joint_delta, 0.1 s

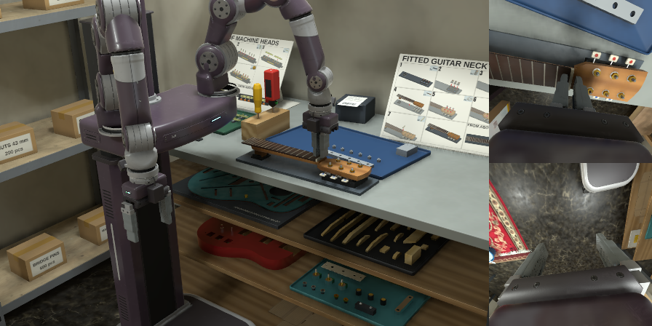R joints 32 18 34 117 0 11 -32, 300 -338 87, 0 0 -100, 0 100 0, 94. L joints 17 18 42 102 -2 17 -106, 367 284 78, 0 1 -100, 100 -1 0, 14. Torso joints 746. Base. Camera 1300 -1155 767, -60 70 -39, 77 63 -5

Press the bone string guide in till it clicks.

R500501500499500500501500 L501506503497499495500500 B500500500
